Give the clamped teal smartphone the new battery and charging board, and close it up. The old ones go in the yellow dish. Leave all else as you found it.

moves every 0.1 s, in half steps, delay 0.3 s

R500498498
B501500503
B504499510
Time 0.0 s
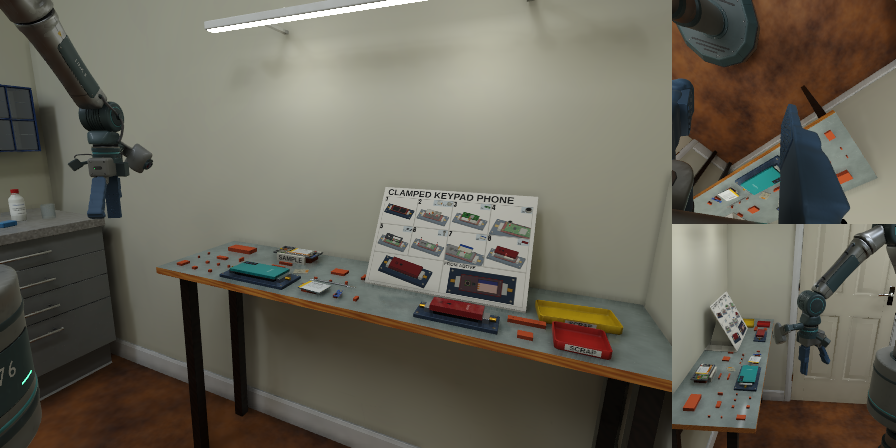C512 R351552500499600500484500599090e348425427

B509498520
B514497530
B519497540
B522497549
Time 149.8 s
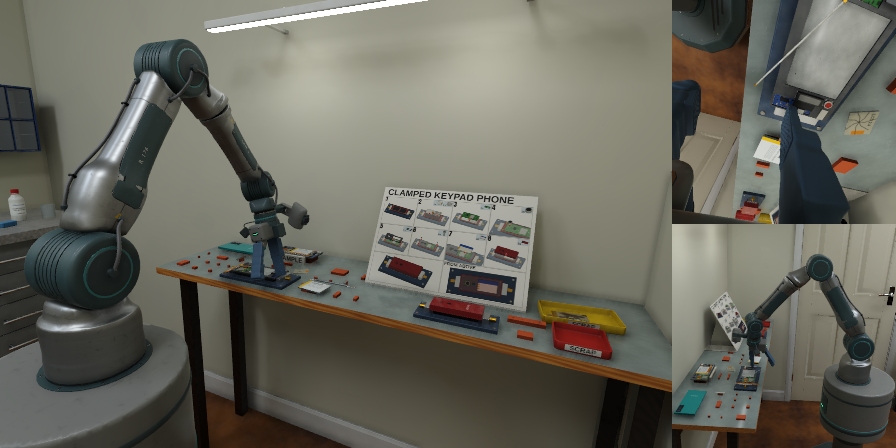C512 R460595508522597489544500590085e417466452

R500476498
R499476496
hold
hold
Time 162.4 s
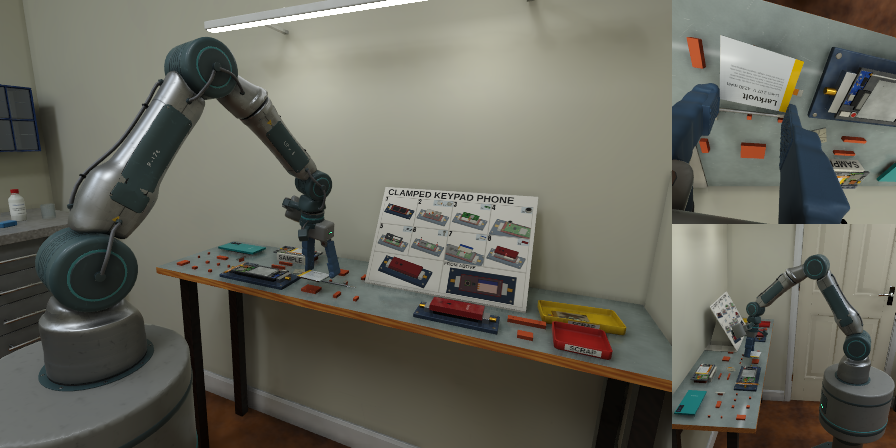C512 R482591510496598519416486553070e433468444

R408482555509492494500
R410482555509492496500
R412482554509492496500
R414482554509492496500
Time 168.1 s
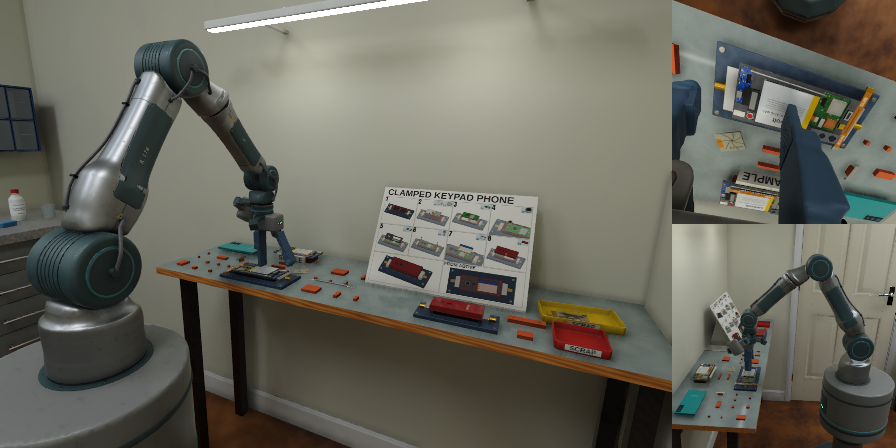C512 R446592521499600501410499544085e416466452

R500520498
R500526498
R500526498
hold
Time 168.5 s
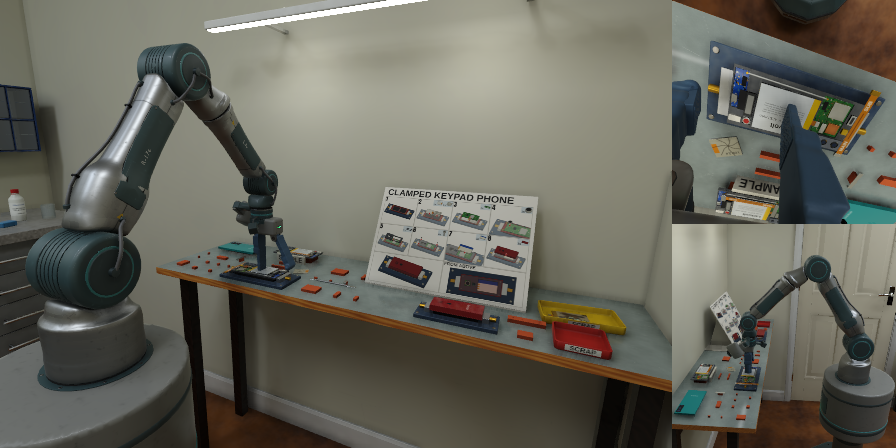C512 R445595521499600500410499544085e417467454

hold
R500514498
R500502498
R500488498
R500478498
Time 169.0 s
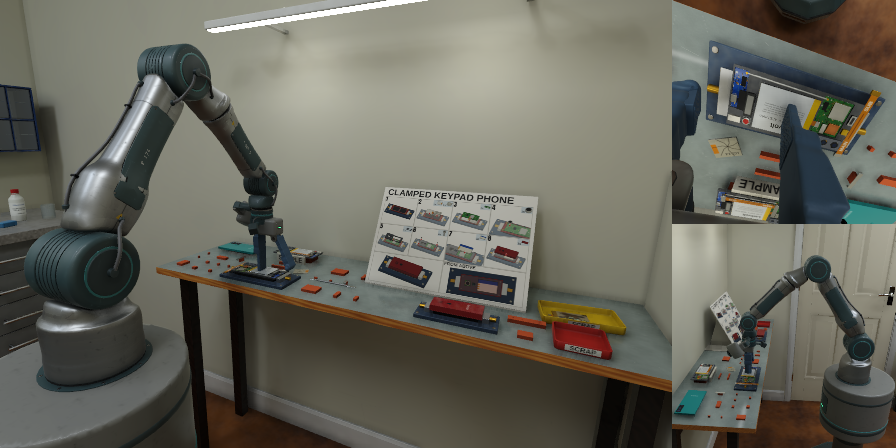C512 R445595521499600500410499544085e417468455

R499478496
hold
hold
hold
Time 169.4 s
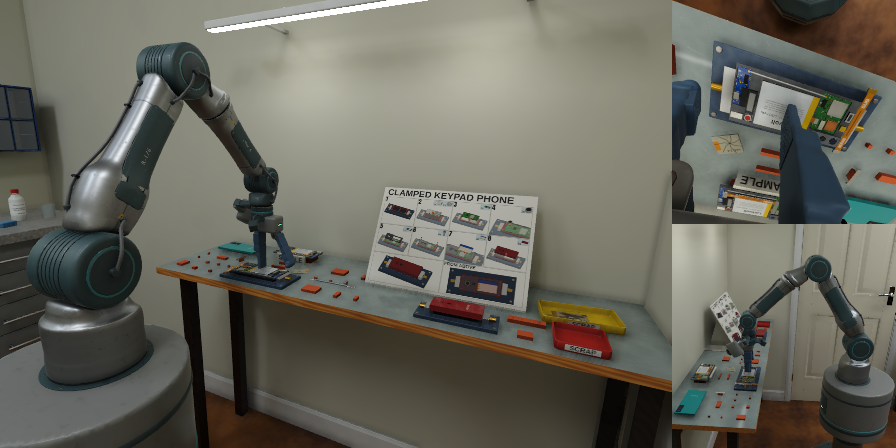C512 R445592521499600500410499544085e416467453

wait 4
R471486493500500508460
R437478488498500517460
R412482486497498523460
R398494486496498528460
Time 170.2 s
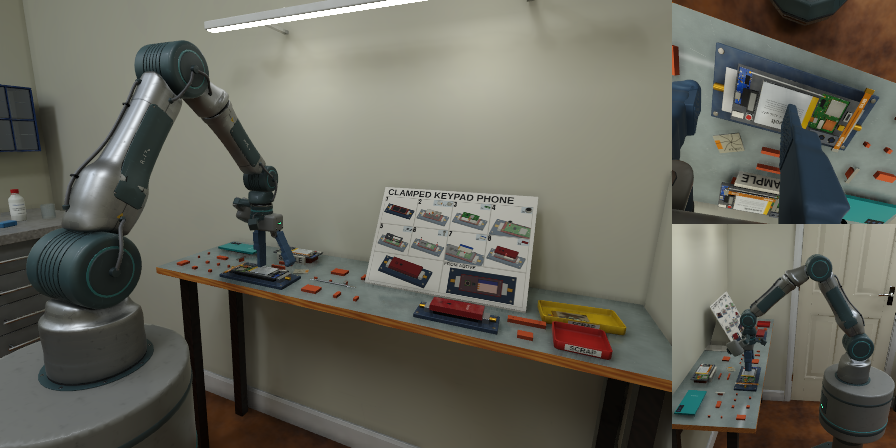C512 R445592521498600500410499544085e416466453

R391498485497498530467
R398502486496498528500
R427518489497498521500
R461532493
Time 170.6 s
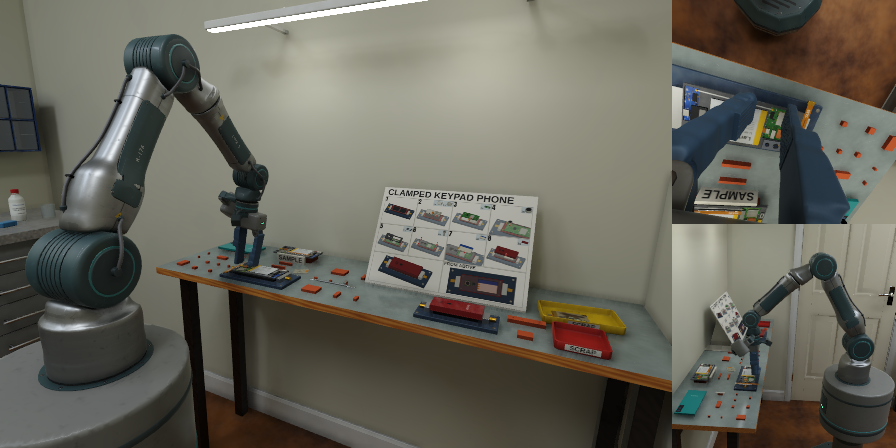C512 R426589518481598498411484543029e412464450

R487524497499500506500
hold
hold
hold
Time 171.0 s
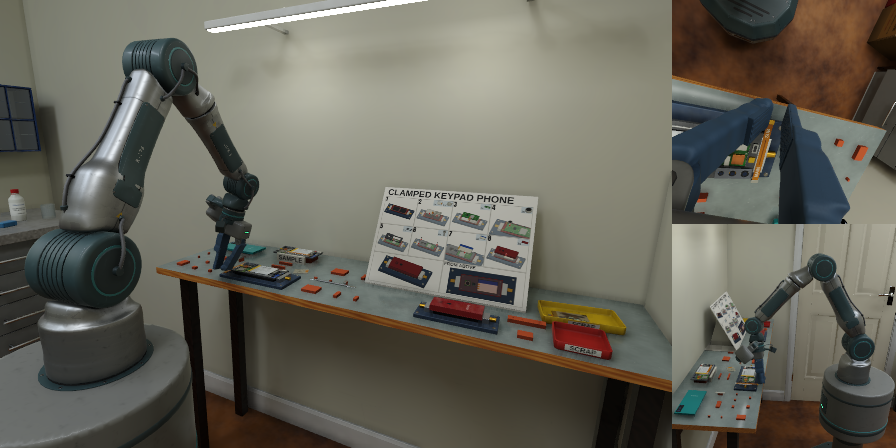C512 R413594516470595496413475543015e411465453

R502510501500498500500
R505520503502496500500
R505522503
R502514500
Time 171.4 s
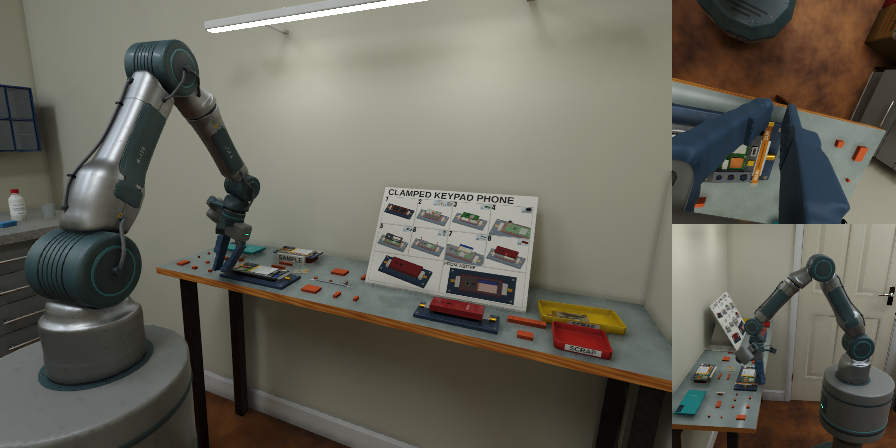C512 R413594516469595496414474543015e411466453

R501506498
R501500496
R501498498
hold
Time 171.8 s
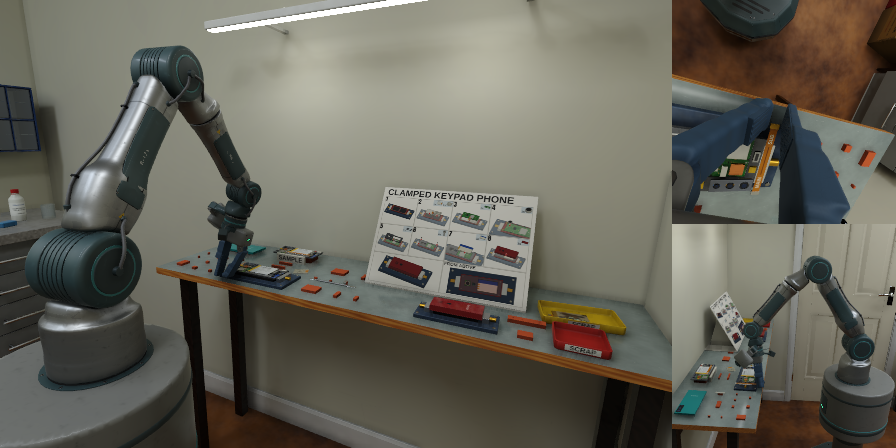C512 R414598517469595496413474541015e412468456

hold
hold
R500498498500500500493
hold
hold
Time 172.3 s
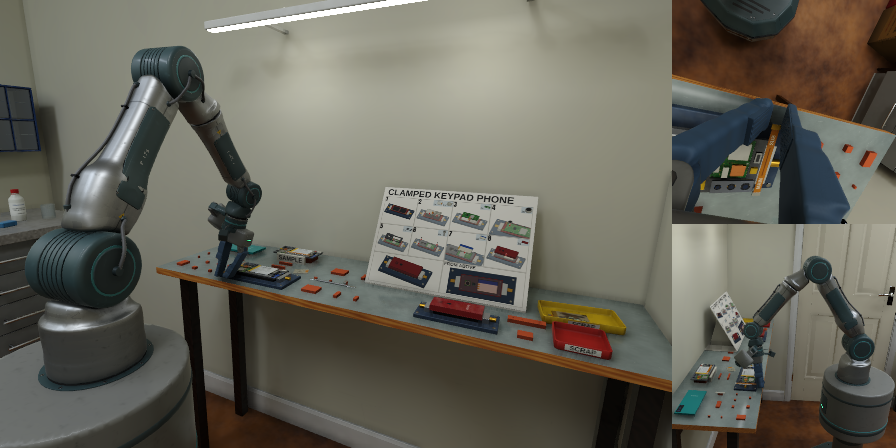C512 R414598517469595496413474541015e412468456

hold
hold
hold
hold
hold
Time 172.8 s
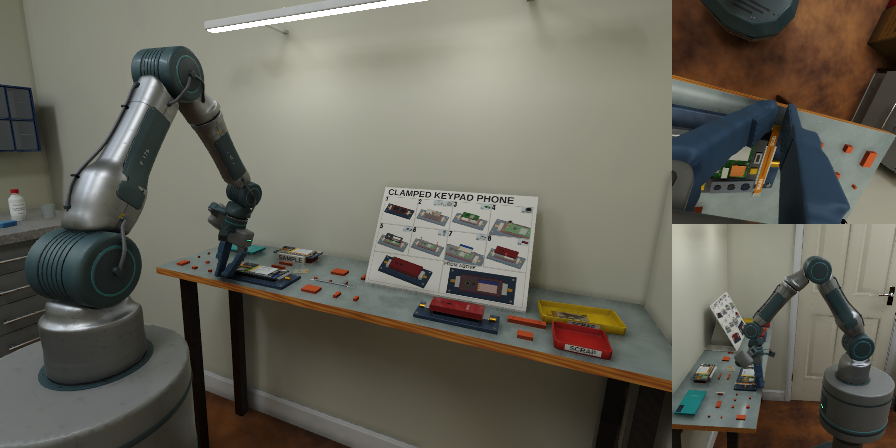C512 R414599517469595496413474541010e412468457

R500492498
R501484498
R501472498
R500466498
R500476498
R500490498
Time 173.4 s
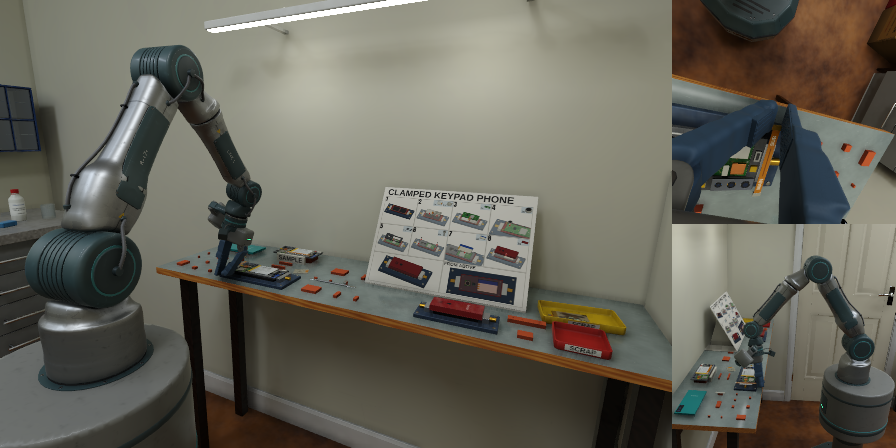C512 R414597517469595496413474541010e412467456

hold
R500498498
R503496497500496500500
R524496490498474499500
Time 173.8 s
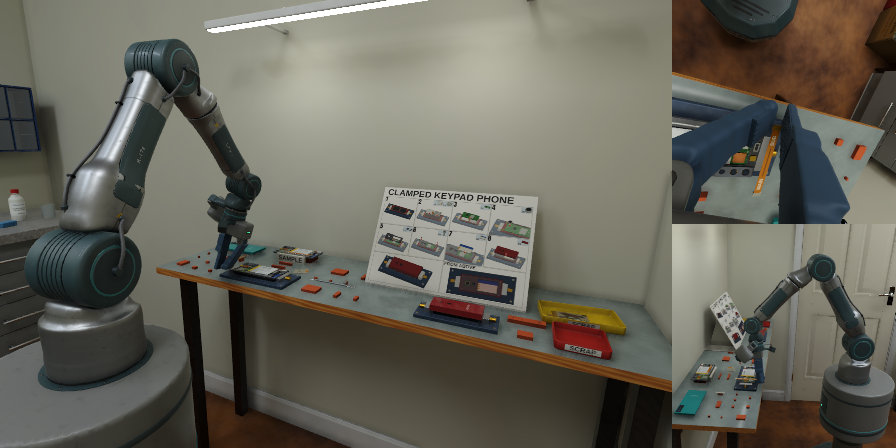C512 R414593517469595496413474541010e411466453

R546496485496452499500
R557494482496440499500
R559492481496438499500
R559494481496438499500
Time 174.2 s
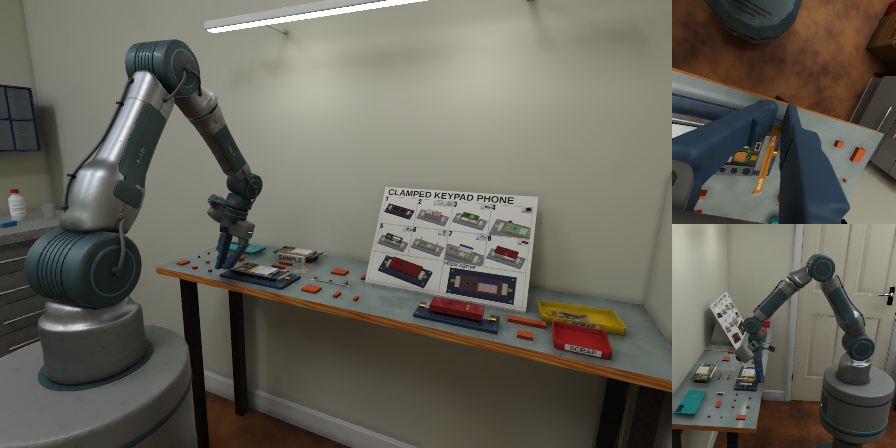C512 R416592516470595493410474534010e412466454

R559494481493438498500
R561494481493438498500
R560492483493438498500
R560494483495438497500
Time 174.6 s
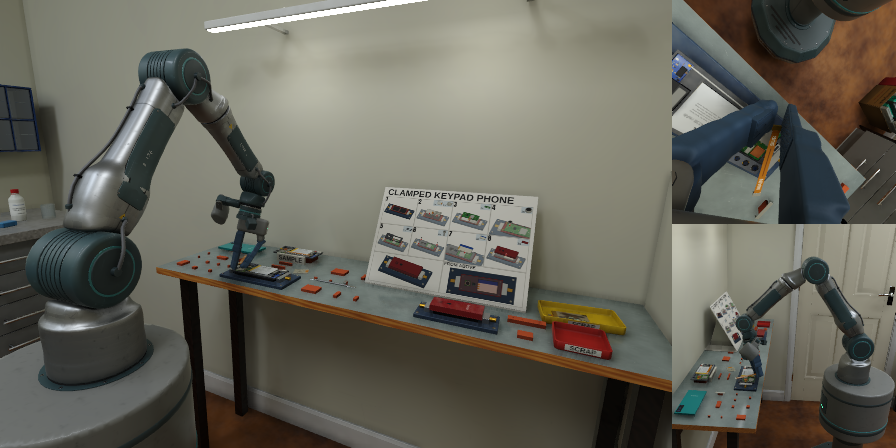C512 R428592513477595478403475492010e416469458

R560494483495438497500
R560494483495438497500
R558496484494440499500
R551504488496448499500
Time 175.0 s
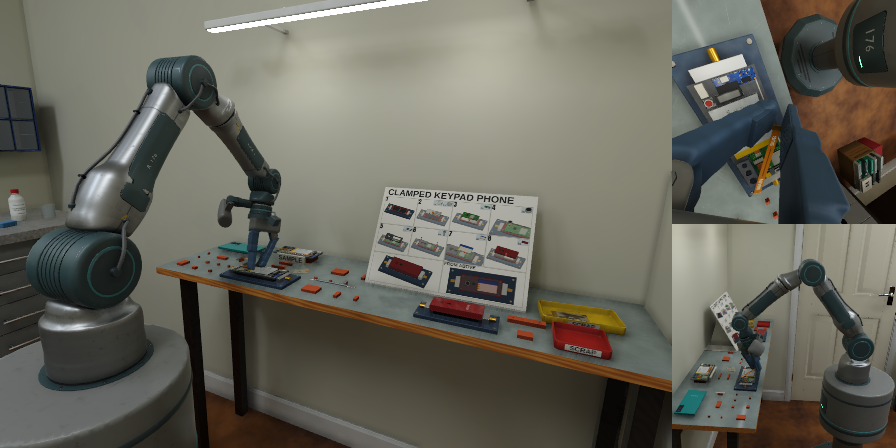C512 R440591510489594468414475456010e418471460

R541512490498458499500
R523510492498476499500
hold
R500498500500500498500
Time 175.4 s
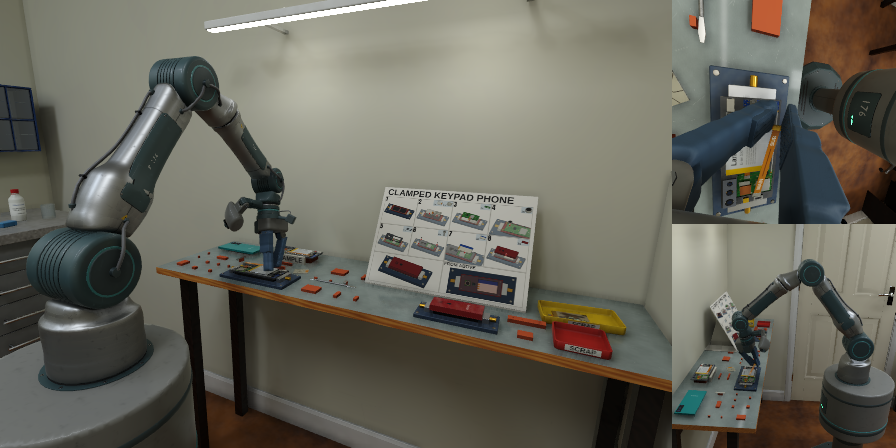C512 R454591506507593464444474421010e419472460

hold
R498500499
R497504497500500498500
R499506496
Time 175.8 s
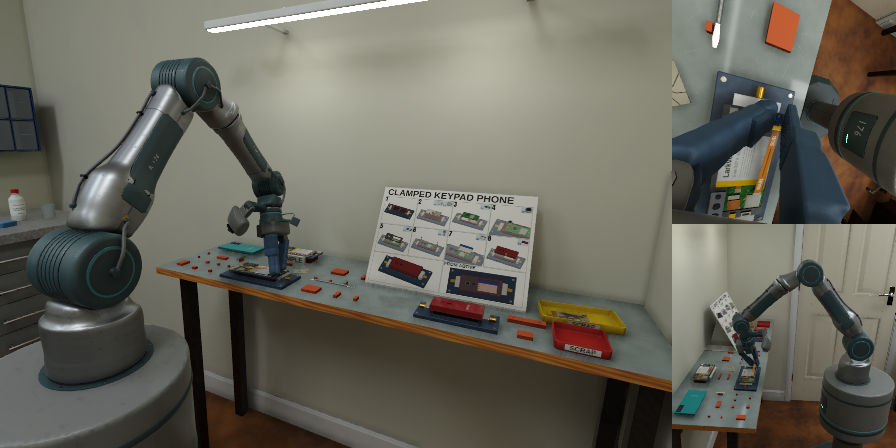C512 R457593506511593464453473416010e419472460

R500504498
hold
R500498498
hold
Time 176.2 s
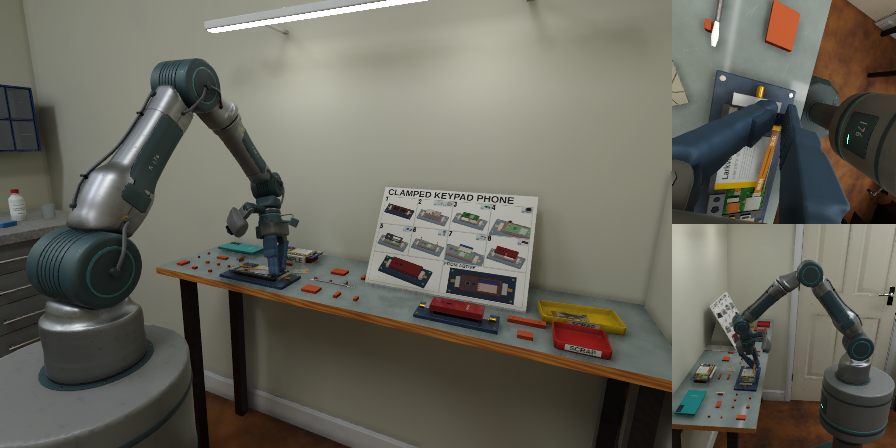C512 R457594505512592464453473416010e419473461

hold
hold
R499498496
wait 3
R500498500
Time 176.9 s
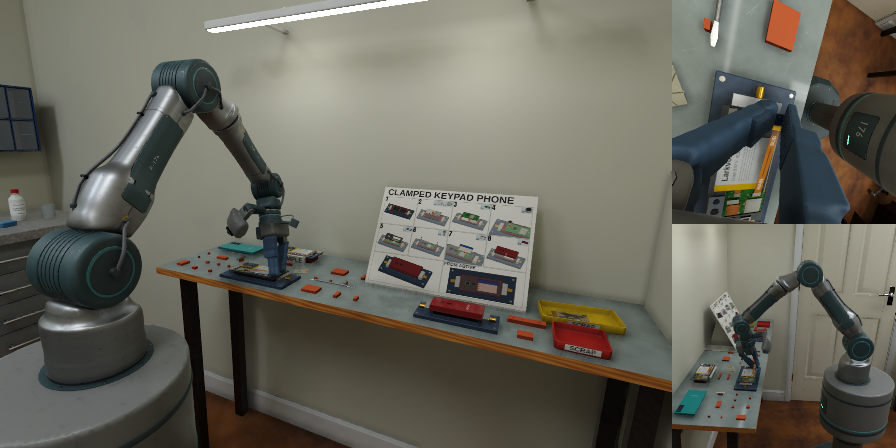C512 R457594505512592464453473416010e419473461

hold
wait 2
R500498498500500500505
hold
hold
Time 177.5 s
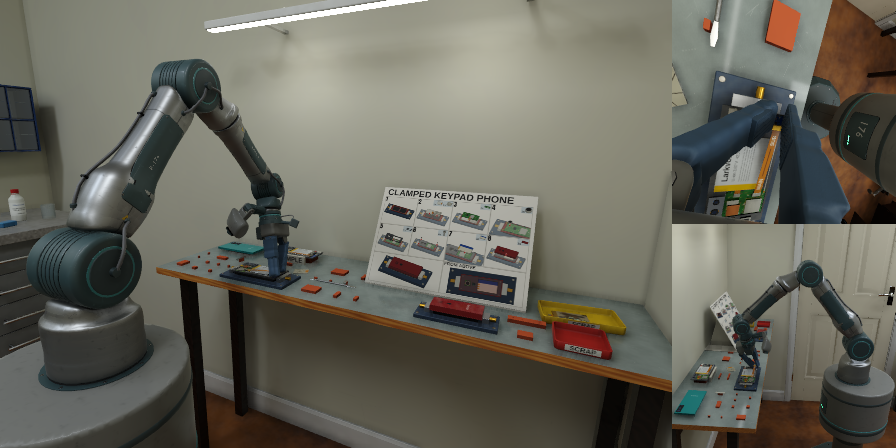C512 R457594505512592464453473416010e419473461

hold
R500492498
R500484498
R499482496
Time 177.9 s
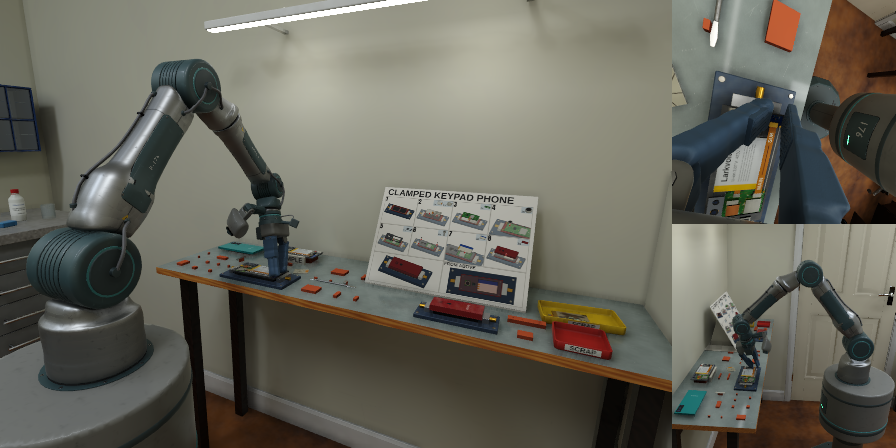C512 R457594505512592464453473416015e419473461

hold
hold
hold
R478498518518500506540
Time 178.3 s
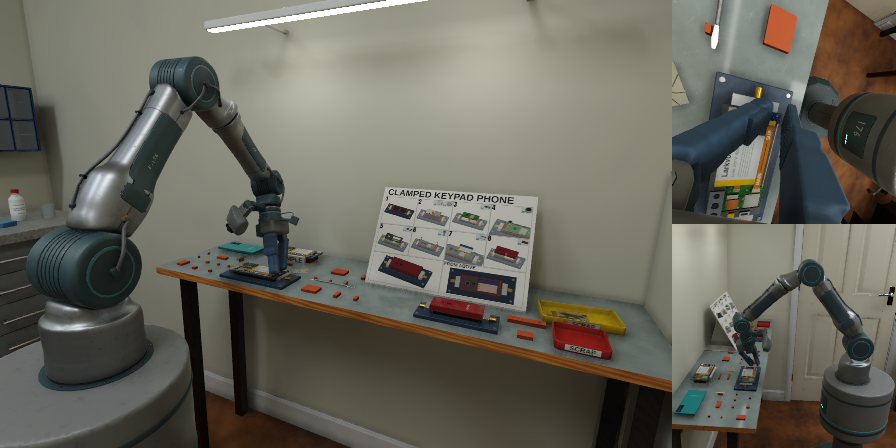C512 R457592505512592464453473416015e419472460

R455500534536498512540
R446500540545498516540
R448502539543498516540
R462506532534500512540
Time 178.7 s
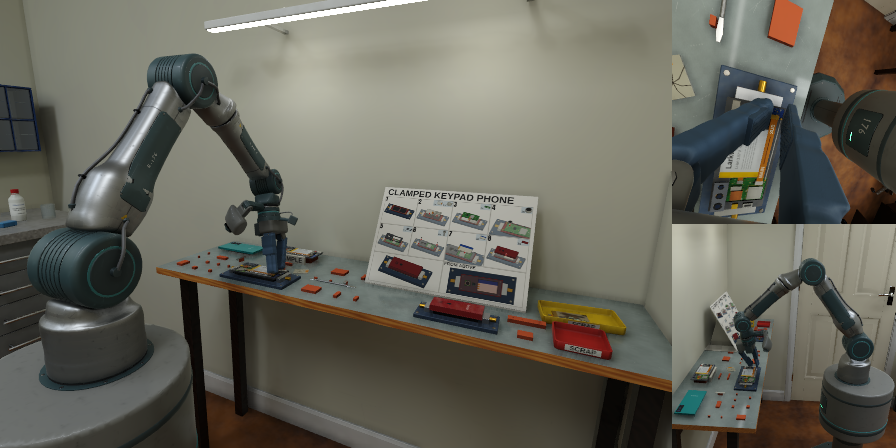C512 R454592508509595471453479414015e418471459

R478512518520500507526
R489516507510500506500
R496516501
R498518499
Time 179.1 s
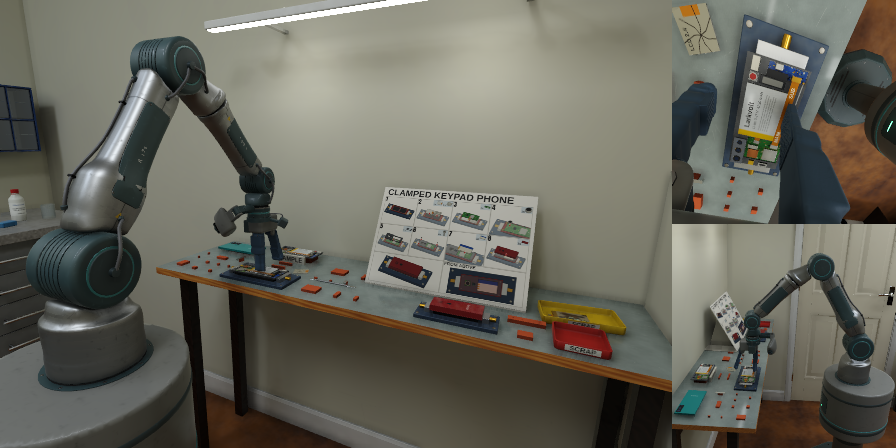C512 R445593515501600496455497411073e415465451

R498524499500500500500
hold
hold
R498510499
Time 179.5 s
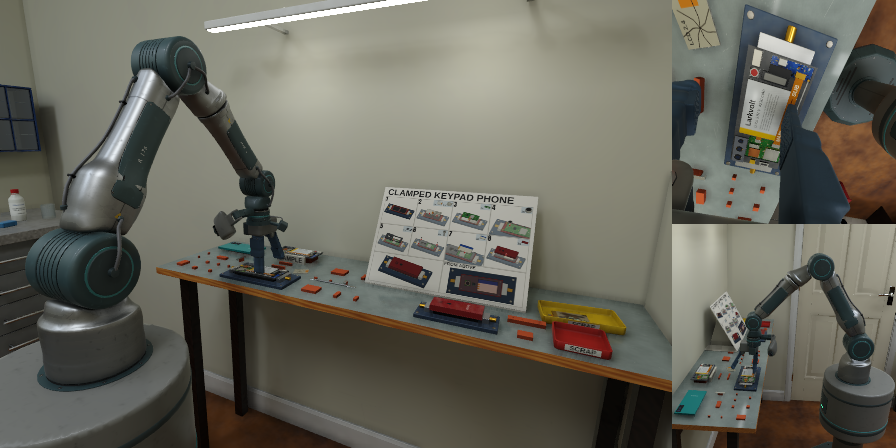C512 R444595516499600500455500411085e416465451

R497496497
R493484489
R489476480
R491480482
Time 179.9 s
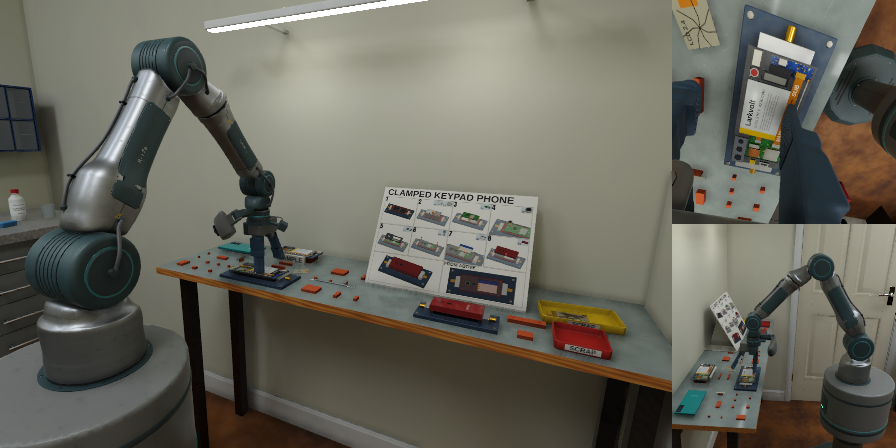C512 R444595516499600500455499411085e416465451

hold
hold
hold
R525478494498500499460
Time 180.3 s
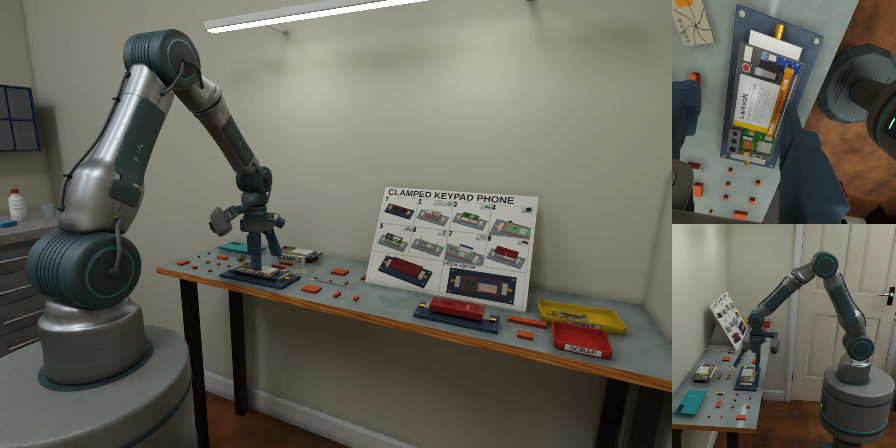C512 R443592513499600500455500410085e414463447

R557464488493500498460
R585474484489500498460
R599496482487498497463
R605506483487498497500
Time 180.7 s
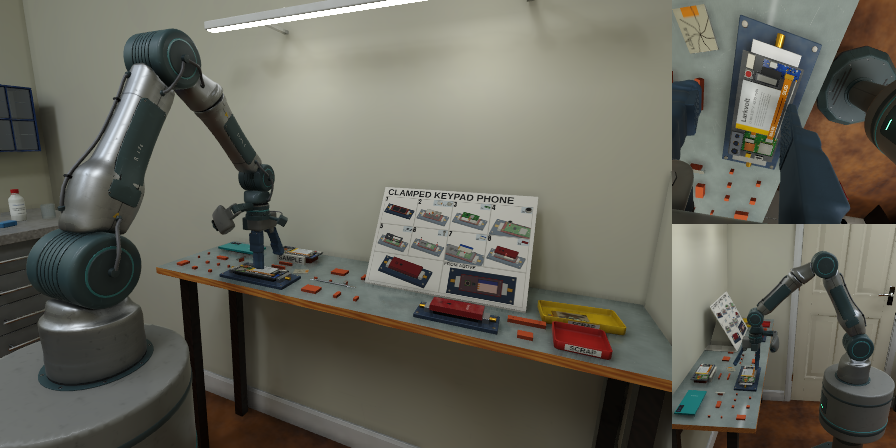C512 R445590513500600499455499410085e414463447

R606506480486500495500
R606506480488500495500
R606506480488498495500
R607504482486498495500
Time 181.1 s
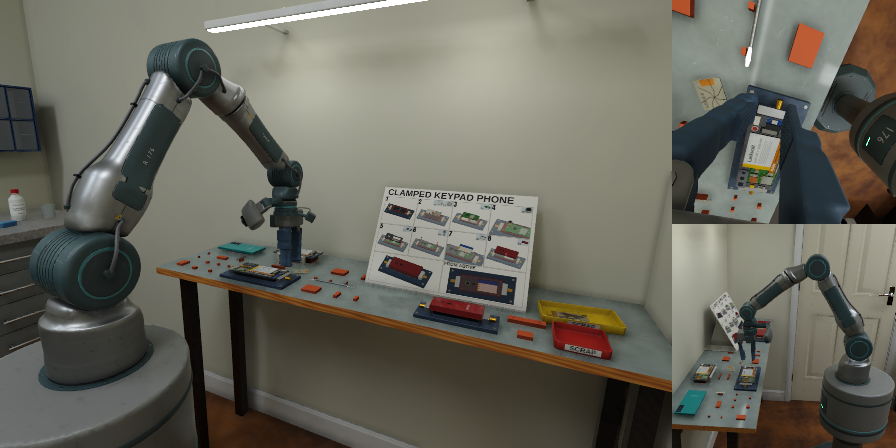C512 R467588509501599490456491410032e423467449

R607504482486500495500
R605506483486500495500
R599510482488498495500
R565522488493498496500
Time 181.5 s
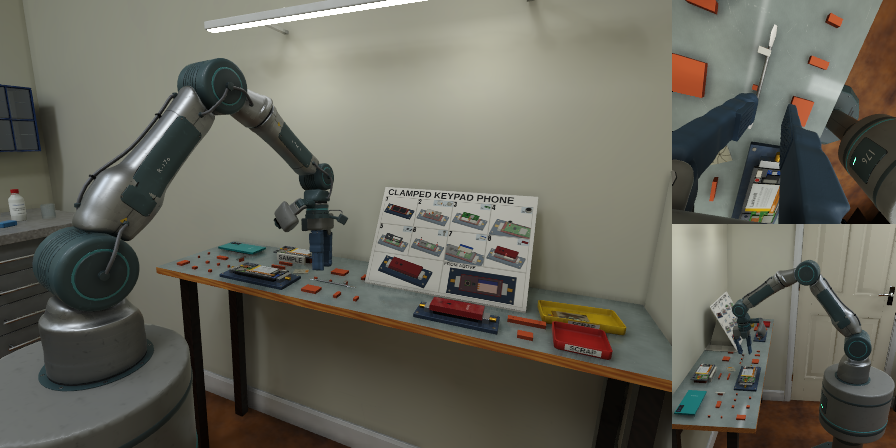C512 R487589506503598482457485411032e435474454

R529532493
R508524498499500496500
hold
hold
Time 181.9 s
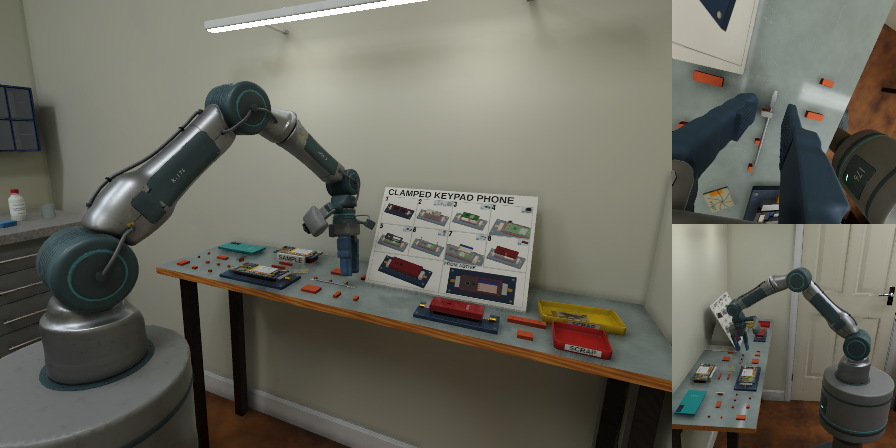C512 R508594502504597474457479412032e446484457

hold
hold
hold
hold
R496496501
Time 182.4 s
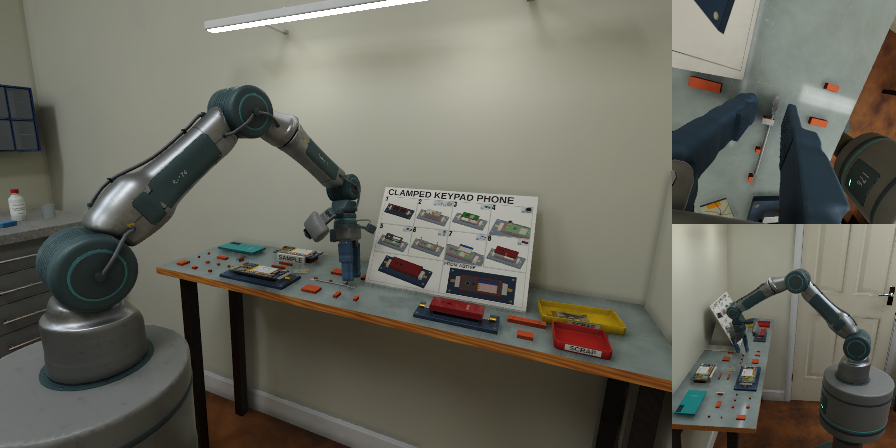C512 R508596502506596474456479412032e447486458

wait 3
R498504500498500500489
R498510500498502500500
R498514500
R500510500500502500500
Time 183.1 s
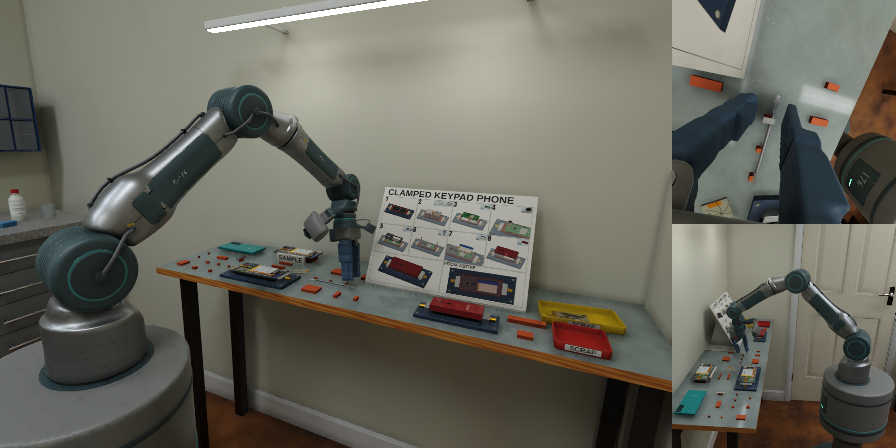C512 R508596502506596474457479412032e447486459

R500508500
R498506500
R498504500
R499500502
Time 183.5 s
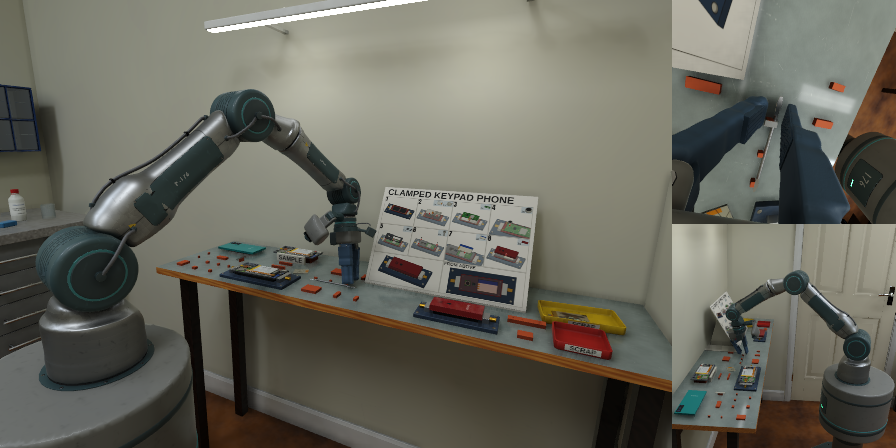C512 R508599503505596473456478413021e448488460

hold
R498498500
hold
hold
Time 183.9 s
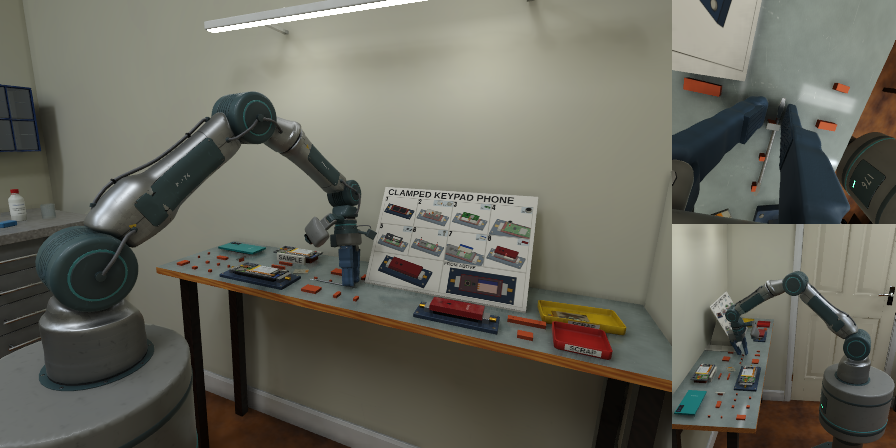C512 R509600503505596473455478413021e449489460

hold
R498496499500500500491
hold
hold
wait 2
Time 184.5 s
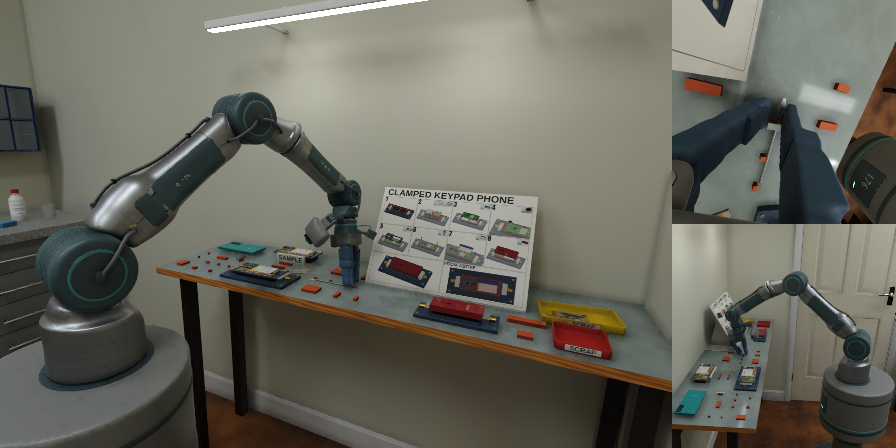C512 R509600503505596473455478413015e449489461

hold
R498492499
R498484499
R498472499
R498464500
R498472500
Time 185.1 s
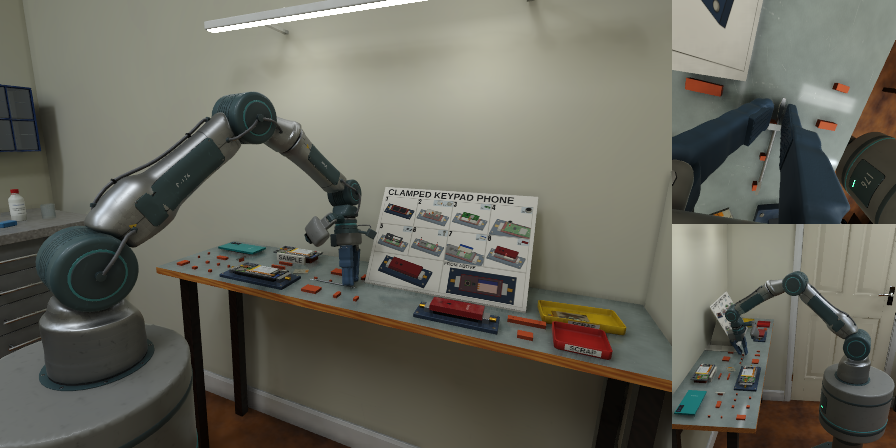C512 R509600503505596473455478413015e449489460

hold
R498498499
hold
R491496498
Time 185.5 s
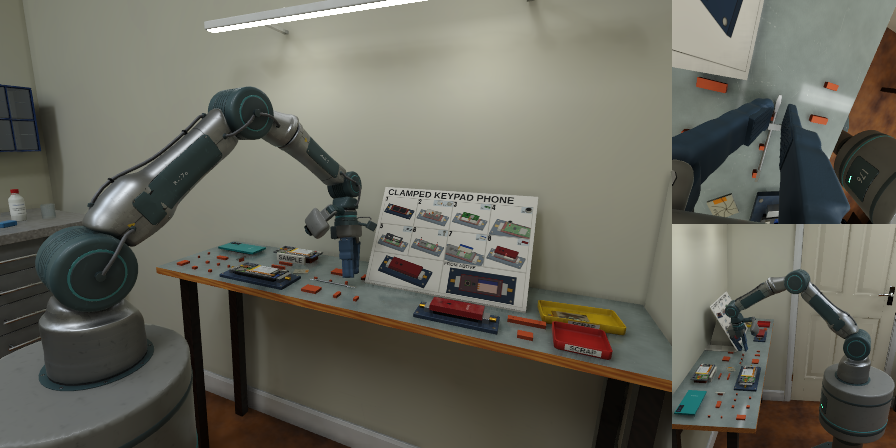C512 R509594503505596473455478413014e447486459

R453492501
R412488503
R390486504498502500500
R388488505
R390490506
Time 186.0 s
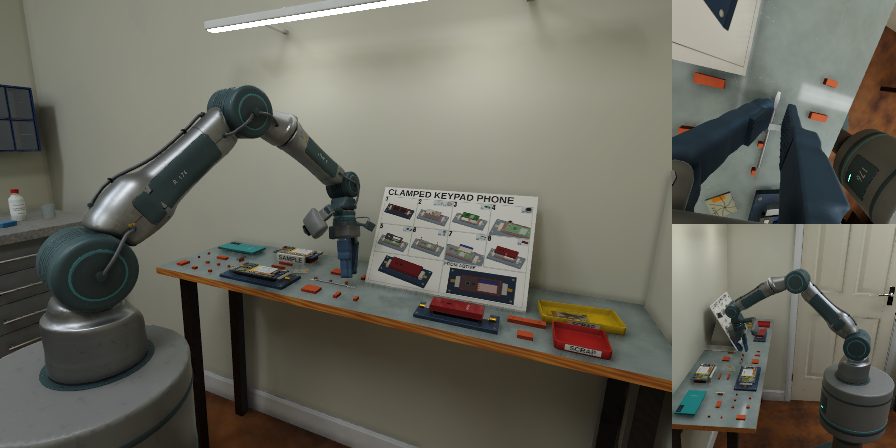C512 R505594503505596473455478413014e445485459

R390488504499502502500
R389488502
R394490503497502503500
R414502502
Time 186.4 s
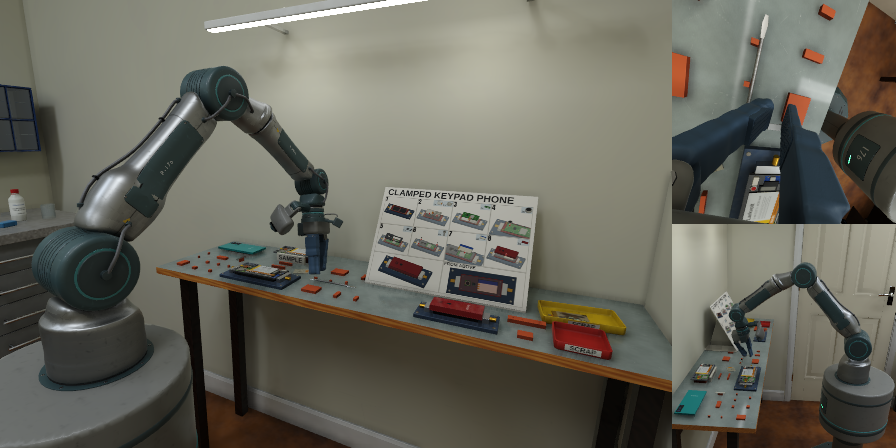C512 R482592505505596472455477414014e433476458

R441516502
R469516501
hold
R500498498
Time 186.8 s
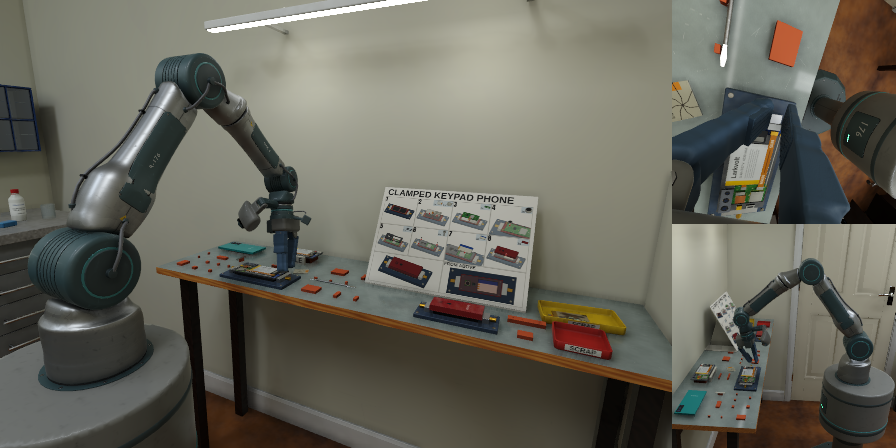C512 R461591505504595470454475415014e423471457

hold
hold
hold
hold
